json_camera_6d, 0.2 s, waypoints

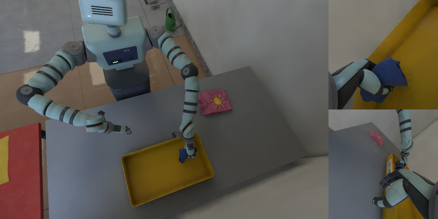R -233 128 875, -4 39 92, 100 4 2, 34, tips 12 16 104, 18 62 105, 4 63 105. L 140 264 916, -1 47 88, -32 -84 44, 21, tips 13 -23 105, 18 -55 106, 3 -57 105. Base. Camera 998, 4 -39 -92
{"right": {"position": [-0.233, 0.128, 0.875], "rotation": [0.027, -0.921, 0.389, 0.999, 0.039, 0.022], "gripper": 0.034, "thumb": [0.012, 0.016, 0.104], "index": [0.018, 0.062, 0.105], "middle": [0.004, 0.063, 0.105]}, "left": {"position": [0.140, 0.264, 0.916], "rotation": [-0.949, 0.272, -0.161, -0.316, -0.838, 0.445], "gripper": 0.021, "thumb": [0.013, -0.023, 0.105], "index": [0.018, -0.055, 0.106], "middle": [0.003, -0.057, 0.105]}, "base": [0.000, 0.000, 0.000]}

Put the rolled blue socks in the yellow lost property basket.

{"right": {"position": [-0.233, 0.128, 0.875], "rotation": [0.031, -0.921, 0.389, 0.999, 0.043, 0.021], "gripper": 0.034, "thumb": [0.012, 0.016, 0.104], "index": [0.018, 0.061, 0.105], "middle": [0.004, 0.063, 0.105]}, "left": {"position": [0.139, 0.276, 0.945], "rotation": [-0.949, 0.273, -0.159, -0.315, -0.844, 0.433], "gripper": 0.018, "thumb": [0.012, -0.024, 0.104], "index": [0.018, -0.054, 0.105], "middle": [0.003, -0.056, 0.104]}, "base": [0.000, 0.000, 0.000]}
